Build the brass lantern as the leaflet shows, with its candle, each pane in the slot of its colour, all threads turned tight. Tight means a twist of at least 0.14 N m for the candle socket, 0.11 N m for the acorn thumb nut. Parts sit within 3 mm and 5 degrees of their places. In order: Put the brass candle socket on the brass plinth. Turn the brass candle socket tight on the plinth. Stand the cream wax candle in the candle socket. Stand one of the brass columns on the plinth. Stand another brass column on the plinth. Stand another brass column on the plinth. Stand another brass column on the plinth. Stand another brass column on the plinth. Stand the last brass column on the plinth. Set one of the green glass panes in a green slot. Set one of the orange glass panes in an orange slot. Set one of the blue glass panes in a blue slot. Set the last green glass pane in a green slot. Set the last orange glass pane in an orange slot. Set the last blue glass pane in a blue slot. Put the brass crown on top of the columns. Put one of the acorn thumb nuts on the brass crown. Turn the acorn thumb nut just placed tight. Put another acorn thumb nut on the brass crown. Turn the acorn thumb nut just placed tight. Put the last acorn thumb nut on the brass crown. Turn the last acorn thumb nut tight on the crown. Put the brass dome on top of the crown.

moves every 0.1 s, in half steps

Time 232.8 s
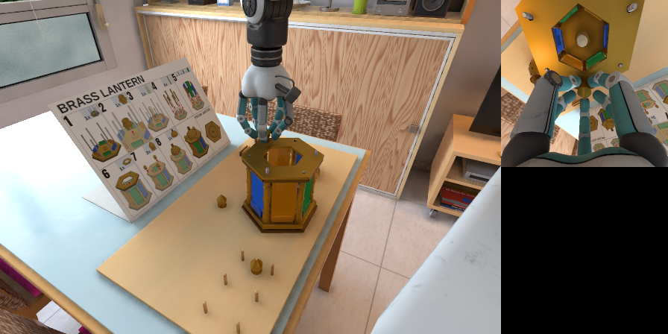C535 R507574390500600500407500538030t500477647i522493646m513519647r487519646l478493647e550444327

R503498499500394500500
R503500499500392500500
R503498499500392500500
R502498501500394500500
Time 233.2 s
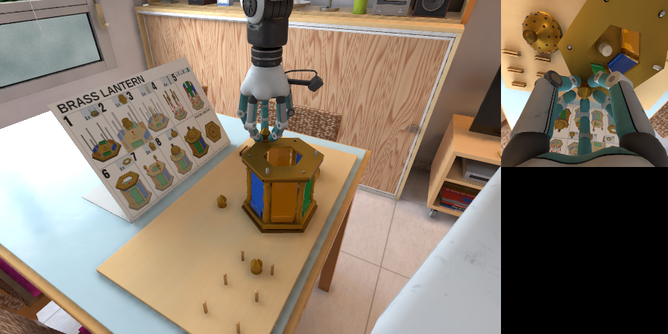C535 R508574390500600500405500469030t500477647i522493646m513519647r487519646l478493647e550444327

R500498500500394500500
R501498498500392500500
R503498499500392500500
R503498499500394500500
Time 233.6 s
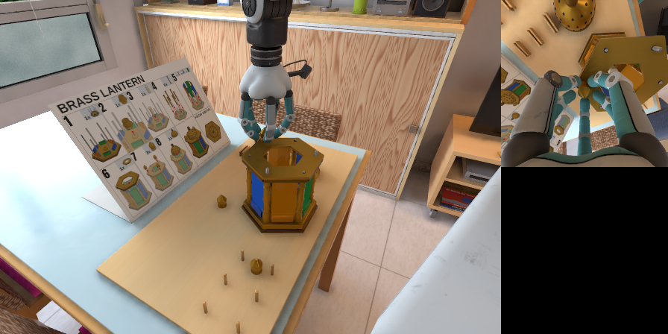C535 R507574390500600500455500411030t500477647i522493646m513519647r487519646l478493647e550444327

R503498499500394500500t500503500i498501500m499497500r501498500l503501500
R503498499500394500500t500505500i496502500m497495500r502496500l505501500
R503498499500406500500t500505500r502496500l505501500
R503500499502446501500t500505500i496501500m497495500r503496500l505502500
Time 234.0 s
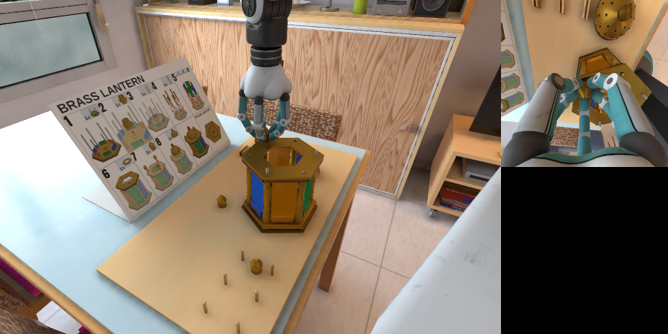C535 R508574390501600500529500404022t500481647i519494646m511516647r488516647l482494647e550444327

R503500499501482503500t500505500i496501500m496495500r503496500l505502500
R503498499t500500499i496501500m499499499r501500500l500501500
Rt500503498i497501498m497495497r503496498l505502497
R501500498500514500500t500508496i492503495m493490493r506491494l511504494
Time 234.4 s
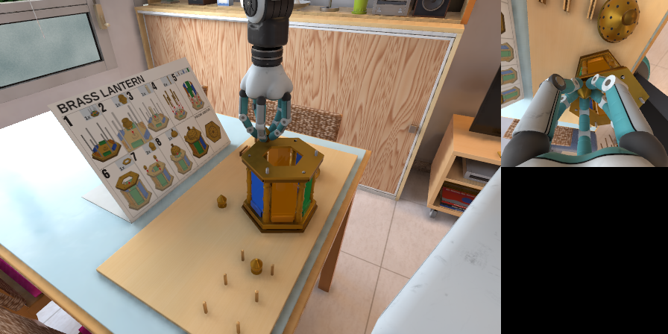C535 R508574390500600500535500406020t500482647i517495647m510515647r489515647l483494647e550444327

R501498498500554500500t500512494i487504492m490486491r509487491l516505491
R503498499500590500500t500512494i486505492m489486490r509487491l516505491
R503498499500604500500
R503498499500606500500
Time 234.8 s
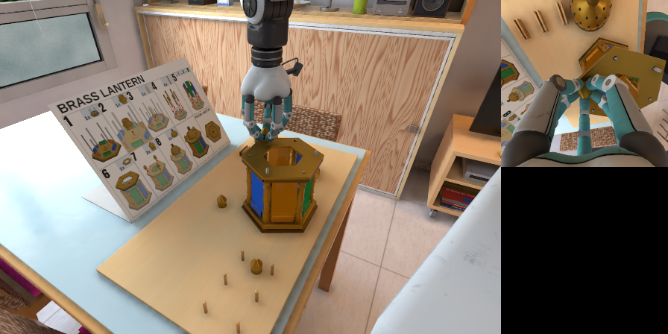C535 R508574390500600500472500404018t500483647i516495646m510514647r490514646l484495647e550444327

R501498498500608500500
R501498498500608500500
R502498501500606500500
R502498501500606500500
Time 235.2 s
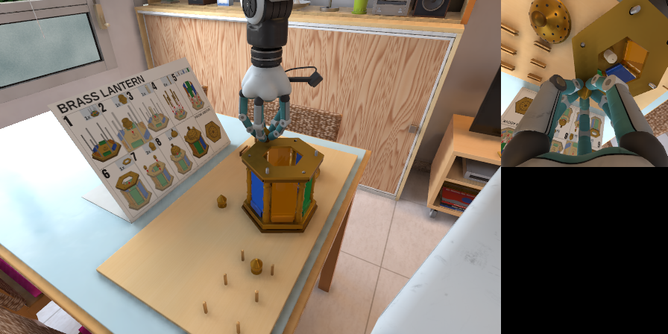C535 R508574390500600500417500444018t500483647i516495646m510514647r490514646l484495647e550444327

R501498498499608502500
R501498498499608502500
R502498501500608500500
R500498500500606500500
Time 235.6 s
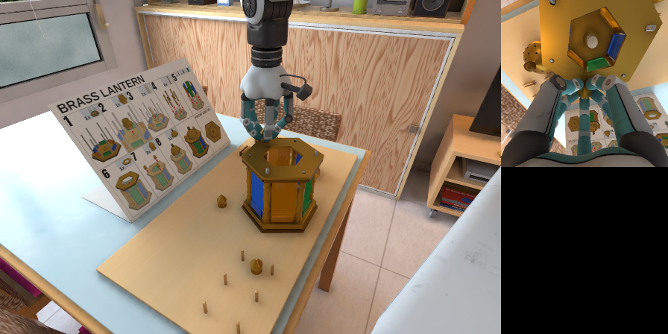C535 R508574390500600500405500530018t500483647i516495646m510514647r490514646l484494647e550444327

R500498500500606500500
R502498501500608500500
R502498501502608501500
R502498501502606501500
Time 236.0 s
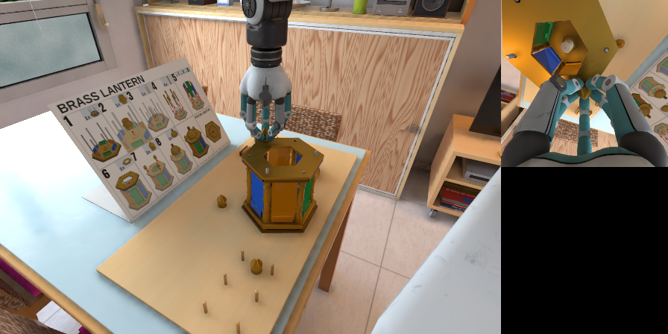C535 R508574390500600500455500589017t500483647i516495646m510514647r490514646l484494647e550444327

R502496501500606500500
R502498501499608502500
R502498501502608501500
R503496499502608501500
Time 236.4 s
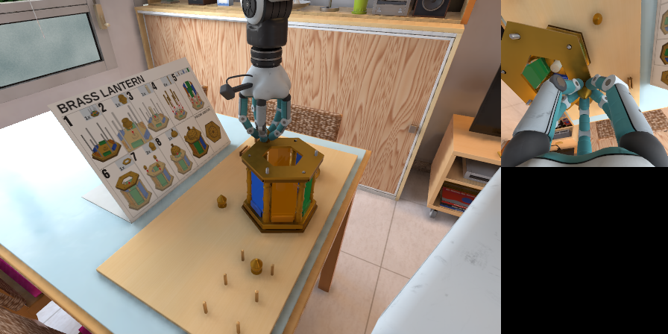C535 R507574390500600500522500597017t500483647i516495646m510514647r490514646l484494647e550444327

R502498501502606501500
R502498501500606500500
R502496501500608500500
R503498499500608500500
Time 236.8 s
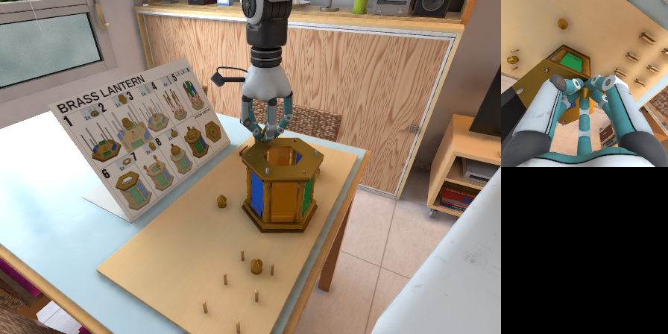C535 R507574390500600500590500544017t500483647i516495646m510514647r490514646l484494647e550444327

R503498499502606501500t500508495i490503494m492490493r507491494l512504493
R503498499502606501500t500503499i496501498m497496498r502497498l504501498
R503498499500608500500t500499500i501500500m500501500r499500500l499500500
R503498499500608500500
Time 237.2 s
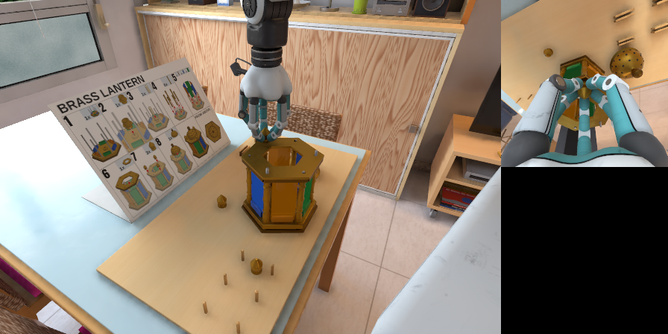C535 R507574390500600500597500476020t500482647i517494646m511515647r489515647l483494647e550444327

R503498499500602500500t500499500i501500500m500500499r500500499
R503498499500536500500m500500499r500501500l500499500
R503498499500452500500t500497500i503499500m502502500r498502500l498499500
R503498499500404500500t500495500i504499500m503504500r497504500l495498500
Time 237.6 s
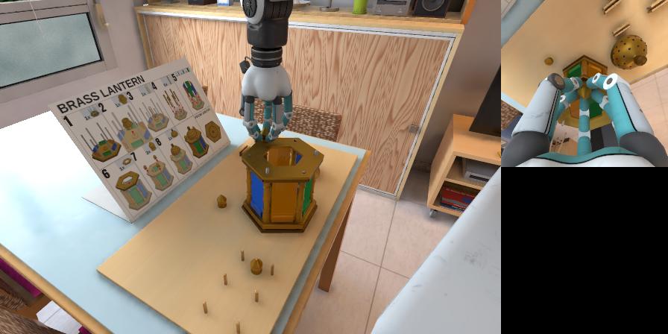C535 R507574391500600500588500453023t500481647i519494646m511516647r488516647l482493647e550444327

R501498498500392500500r498503500l496499499
R501498498500392500500
R503498499500394500500t500500499l499500500
R503498499500394500500
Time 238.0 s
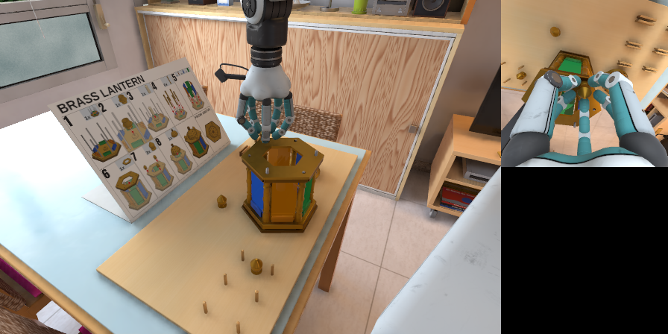C535 R507574390500600500592500539031t500477646i522493646m514519647r486519647l478492647e550444327

R503498499500392500500m500499500
R503500499500392500500
R503500499500394500500
R503498499500394500500
